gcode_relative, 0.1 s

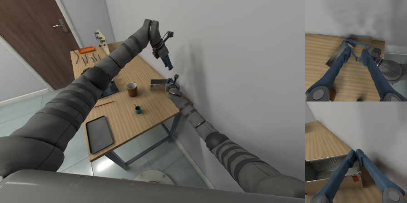R 801 -79 75, 96 6 -26, 7 -100 0, 1. L 725 -46 247, 29 -44 -85, -85 -53 -1, 28. Camera 98 7 604, 65 6 -76, 8 -100 0

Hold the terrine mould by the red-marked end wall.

T1 G91 G1 X0.0 Y0.0 Z0.0 A0.0 B0.0 C0.0 S0.0
T2 G91 G1 X0.1 Y0.0 Z0.0 A0.0 B0.3 C0.1 S30.9
